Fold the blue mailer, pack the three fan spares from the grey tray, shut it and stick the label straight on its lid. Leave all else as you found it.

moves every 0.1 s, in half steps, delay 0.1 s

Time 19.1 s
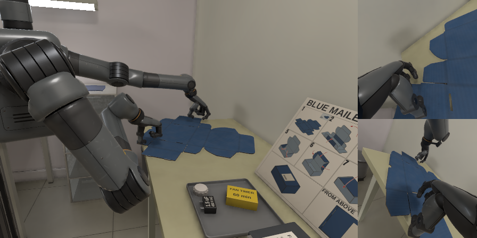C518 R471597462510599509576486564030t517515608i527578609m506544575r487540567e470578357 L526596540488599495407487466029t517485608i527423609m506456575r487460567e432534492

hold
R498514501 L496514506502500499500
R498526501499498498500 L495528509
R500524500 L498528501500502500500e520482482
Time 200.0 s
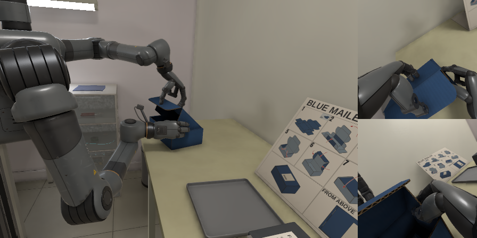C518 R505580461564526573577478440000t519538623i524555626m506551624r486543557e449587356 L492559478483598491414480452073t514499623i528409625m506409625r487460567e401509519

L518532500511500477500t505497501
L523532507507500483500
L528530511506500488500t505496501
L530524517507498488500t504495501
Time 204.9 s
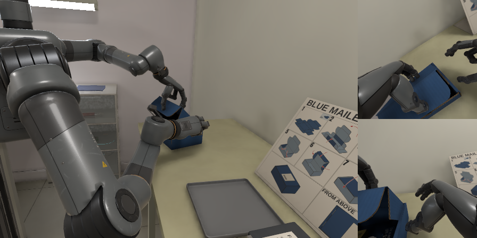C518 R512578450513558580593465510070t517503623i527590624m506590624r487541567e471566321 L493562477494600497413493451066t517494624i527412625m506412625r487460561e399511520

R534510526480468496500e564438509 Lt500501500i500501500r500499501
R533510527479468497500 Lr500500502
R533512527479468499500 Lt500501500r500500502
R533512527479466499500 Lm500499500r500501502
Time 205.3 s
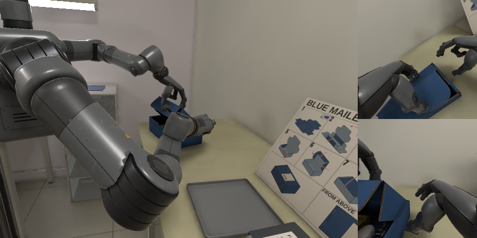C518 R519581455496570572586467538070t517503623i527590624m506590624r487541567e485553323 L493562477494600497413493451066t517495624i527412625m506412625r487459562e399511520

R530510526479466499500 Lt500501500r500501502
R527510525479468499500
R523510525479468499500 Lr500500501
R515510522479468499500 Lt500501500r500500501
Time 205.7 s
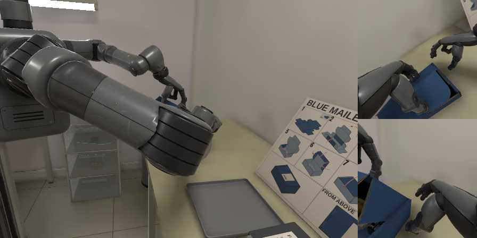C518 R525584461480579557573473563070t517503623i527590624m506590624r487541567e497536330 L493562477494600497413493451068t517495624i527412625m506411625r487460564e399511520

R509508520479468499500
R506508517479468499500 Lr500500501
R503508516479468497500
R503510516479468497500
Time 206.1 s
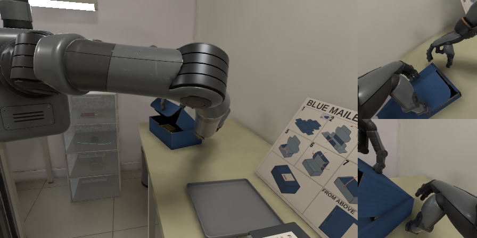C518 R526586464469587539555483582070t517503623i527590624m506590624r487541567e506513346 L493562477494600497413493451068t517496624i527412625m506411625r487460565e399511520

R500512518483472497500
R492514521488482499500
R488516517493492499500
hold
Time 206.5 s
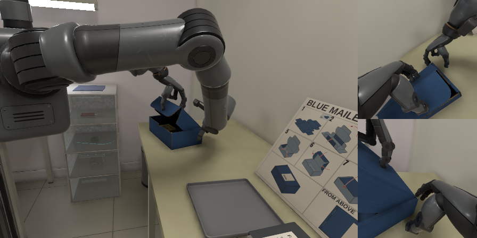C518 R525589468464590523540492591070t517503623i527590624m506590624r487541567e505498365 L493562477494600496413493451068t517496624i527412625m506411625r487460565e399511520

hold
hold
hold
R492502502500498500500 L503504501504498494500
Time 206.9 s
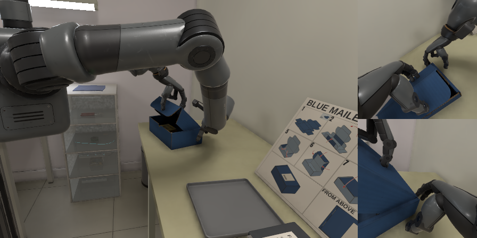C518 R525590468465591523539492592070t517503623i527590624m506590624r487541567e505498367 L493562477494600497413493451068t517496624i527412625m506411625r487460565e399511520

R487502502 L504506500506496488500
R487500502 L508510498506498488500
R493500499 L511514499505500491500t500501500i500497500m500498500r500500502
L514518502504500494500
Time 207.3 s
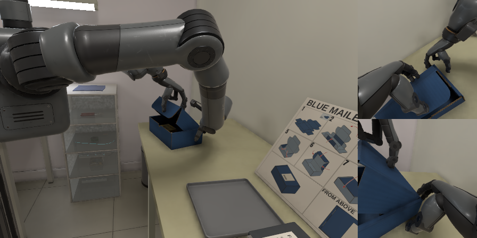C518 R523590469465591522538492592070t517503623i527590624m506590624r487541567e505499366 L495564477501600500413501450069t516497624i527413625m506411625r487460565e399513520

L517518503t501500500i500497500r500500501
L518518505501498502500
L519518507497498504500
L513512505t502497500
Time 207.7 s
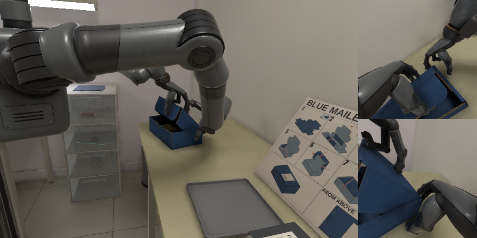C518 R523590468465591522538492592070t517503623i527590624m506590624r487541567e505499366 L498567478502600501414502449074t516500623i528410625m506409625r487460567e401515519

hold
Lt502496500
hold
L499502498502500499500t502496500
L496510495506500493500t501495501
